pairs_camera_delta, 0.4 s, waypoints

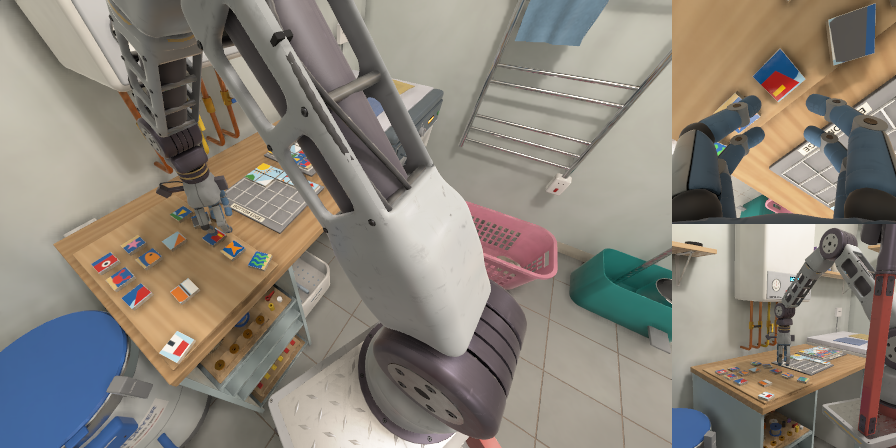R -305 -8 644, 1 65 76, -28 -73 63, 43, tips 18 -29 147, 18 29 147, -18 29 147, -18 -30 147. Base. Camera 1345, 0 -66 -75

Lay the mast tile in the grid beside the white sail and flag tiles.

position x=-35 y=+101 z=-80 rotation rx=-0.4 ry=-17.4 rz=-19.5 grip=-1 thumb thumb_x=+0 thumb_y=+0 thumb_z=+0 index index_x=+0 index_y=+0 index_z=+0 middle middle_x=+0 middle_y=+0 middle_z=+0 ring ring_x=+0 ring_y=+0 ring_z=+0 | base forward=+0 left=+0 turn_left=+0.0
